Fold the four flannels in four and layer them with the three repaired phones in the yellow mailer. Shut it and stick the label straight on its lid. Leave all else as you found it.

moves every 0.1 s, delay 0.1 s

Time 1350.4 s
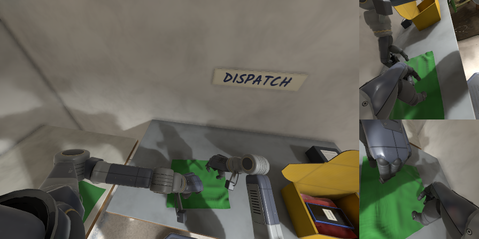C542 R542654321500600500425501566020t515522624i515571625m506544575r490540566l478539560e564635238 L516654297499600500406499465019t515477624i515429625m506457574r490460566l479461560e414598300 E510542

R486500518500481500500 L507505496499510500500
R486500517500481500500 L507505497500510500500e510488513
R487500515501483501500 L506506497500509500500
R488500514501486501500 L506505497500508500500
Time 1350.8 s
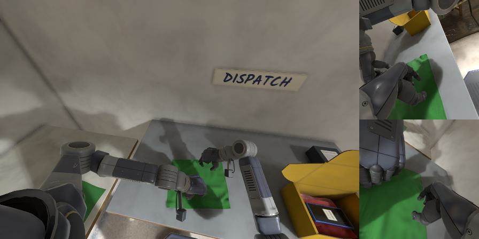C543 R535654330501600499409501542020t515522624i515571625m506544575r490540566l478539560e571631252 L519656296498600500402498480019t515477624i515429625m506457574r490460566l479461560e418593305 E510542

R488503513500488500500 L505505497500507500500
R488507513500489500500 L505506498500506500500
R488510512501490500500 L505507498500506501500
R489511511501490500500 L504508498500506501500
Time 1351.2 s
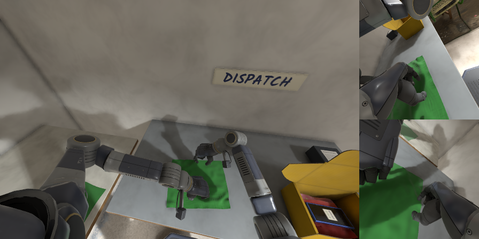C543 R530656336501600499403501523020t515522624i515571625m506544575r490540566l478539560e573626263 L522659295498600500400498491019t515477624i515429625m506457574r490460566l479461560e422591309 E510542

R491512509500490500500 L503508498500506500500
R493512506500491500500 L502508498500506500500
R496510503500493500500 L501508498500504500500
R499509501501496500500 L500507499500502500500
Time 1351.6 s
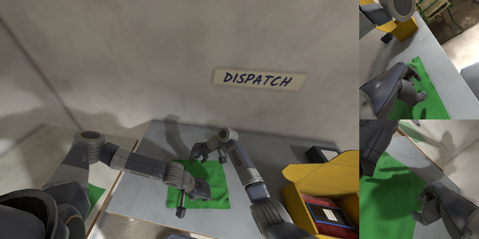C543 R526661340501600499400501508020t515522624i515571625m506544575r490540566l478539560e571622270 L523663294497600500400497501019t515477624i515429625m506457574r490460566l479461560e425589311 E510542

R499508499501498500500 L500506499
R499508499500499500500 L500507499
R500507499500499500500 L500506499
R500505499 L500505499
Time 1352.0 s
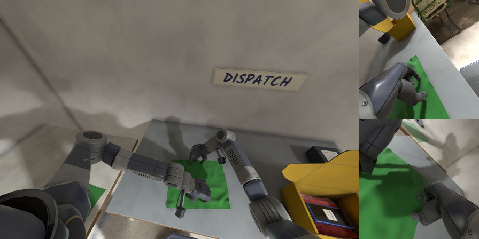C543 R525666341501600500400501504020t515522624i515571625m506544575r490540566l478539560e571622271 L523666294497600500400497503019t515477624i515429625m506457574r490460566l479461560e426590311 E510542

R500504499 L500504499
R500503499
L499503499i500499501
Ri499501501
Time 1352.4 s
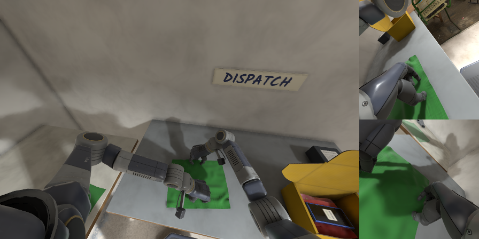C542 R525667341501600500400501503020t515522624i516570625m506544575r490540566l478539560e571622271 L523667295498600500400498503019t515477624i515430625m506457574r490460566l479461560e426591311 E510542

Ri499502501
Rt500500501 Li500498501
hold
Ri499503500 L499503499500500500500
Li500497500
L498503499500500499500
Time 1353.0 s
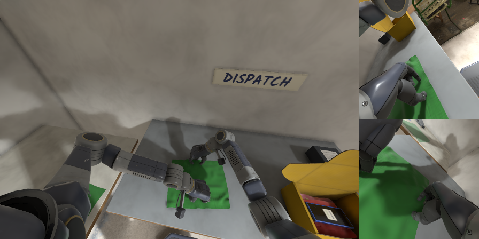C542 R525667341500600500400500503019t515523625i515570625m506544575r490540566l478539560e571622271 L524667295499600500400499503019t515477624i515430625m506457574r490460566l479461560e426591311 E510542

Rt500499499i500502500 Li500496500
L499503499500500500500
Ri500502501 Li500497501
hold
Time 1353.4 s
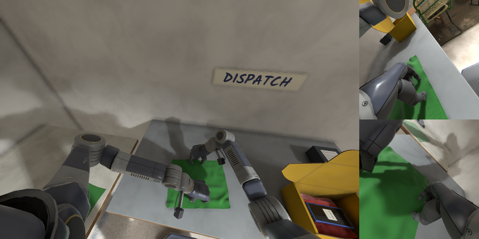C542 R525667341501600500400501503020t515522624i515571625m506544575r490540566l478539560e571622271 L523667295501600500400501503019t515477624i515429625m506457574r490460566l479461560e425591310 E510542

hold
Rt500504500i500497500 Lt500496501i499502501
Ri500494500 Lt500496500i500504500
Lt500495500i500505500
Rt499503501i500494500 Lt500494500i500507500
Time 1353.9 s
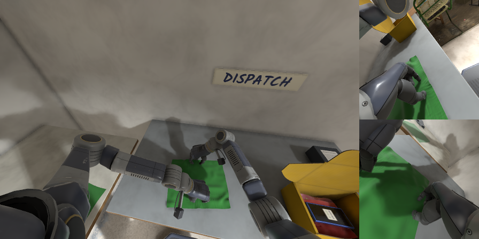C542 R525667342500600500400500503016t515525624i515569626m506544575r490540566l478539560e571622271 L524667295501600500400501503016t515475625i515431626m506457574r490460566l479461560e425591310 E510542

Rt500503501i501493500
Ri501493499 Lt500496500i501507500
Rt500505500i501492500 Lt500495500i501509499
Rt500506500i501493500 Lt500495500i501509499
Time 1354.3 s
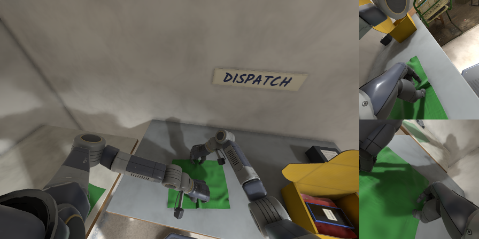C542 R525667342500600500400500503010t515528625i515562626m506544575r490540566l478539560e571622271 L524667295501600500400501503008t515470625i515435626m506457574r490460566l479461560e424591310 E510542

Lt500495500i501508500
Rt500506500i501493500 Lt500495500i501506500
Rt500506499i501493499 Lt500495500i501507500
Rt500506500i501492499 Lt500495500i501508499
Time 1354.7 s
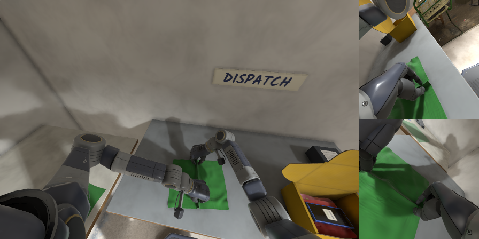C542 R525667342500600500400500503001t515534625i516557627m506544575r490540566l478539560e571622271 L524667295501600500400501503000t515464625i516443626m506457574r490460566l479461560e425591310 E510542

Rt500506500i501492498 Lt500494500i501508499
Lt500494500i501507498
Rt500505499i501494498 Lt500495499i501505498
Rt500507498i501492498m500500499r500500499l501500499 Lt501492497i502510497m500500499r500500499l500500499
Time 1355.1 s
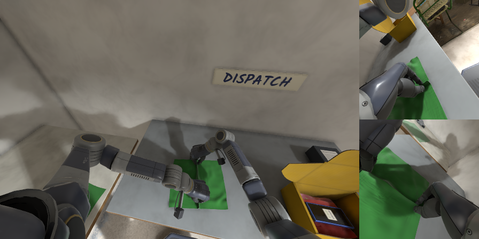C542 R525667342501600500400501503000t515538625i516553626m506544575r490540566l478539560e571622271 L524667295501600500400501503000t515460626i516445626m506457574r490460566l479461560e425591310 E510542

Rt501511496i502488496m500500497r500500497l501500497 Lt501488495i503515495m500500497r500500497l501500497
Rt501513496i502486495
Rm500500497r500500497 Lm500500497r500500497
Rm500500497r500500497l501500497 Li501514495m500500497r500500497l501500497
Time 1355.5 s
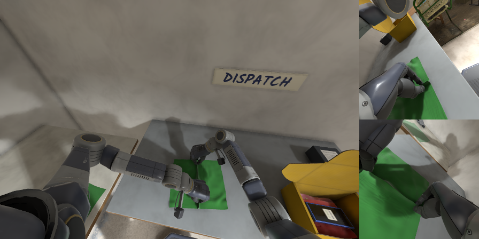C542 R525667342501600500400501503000t515538625i516552626m506544572r490540564l479539557e571622271 L524667295501600500400501503000t516461625i518447626m506457572r490460564l479461557e425591310 E510542

Rm500500497 Lm500500497
Rm500500497r500500497 Lm500500497r500500497
Ri502487495m500500497r500500497l500500498 Lm500500497r500500497l500500498
Rm500500497l500500498 Lm500500497l500500498
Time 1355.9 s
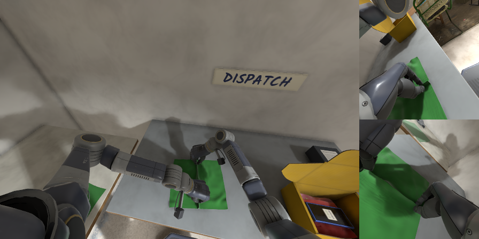C542 R525667342501600500400501503000t515538625i516552626m506544568r491540561l480539555e571622271 L524667295501600500400501503000t515461625i516447626m506457568r490460561l479461554e425591310 E510542

Rm500500497r500501497l500500498 Lm500500497r500499497l500499498
Rt501515495i502486495m500500497l500501498 Lm500500497
Rm500500497 Lm500499498l500499499
R501502499m500501498r499501499 L499502500m500499498r500499499l500499499
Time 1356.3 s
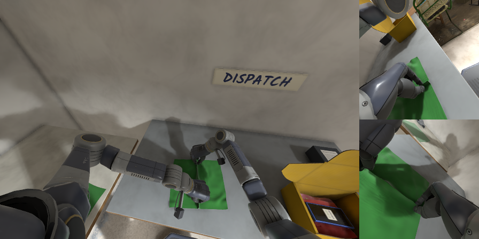C542 R525667342501600500400501503000t515538625i516552626m506544565r491541558l479540552e571622271 L524667295501600500400501503000t515461625i516447626m506456564r490460558l479460552e425591310 E510542

R501499499l500501499 L499499500
R500495499m500501499r499501499 L499494500m500499499r500499499l500499499
R500488499r500501499 L500487499r500499499e501490504
R500482499l500501500 L501482498
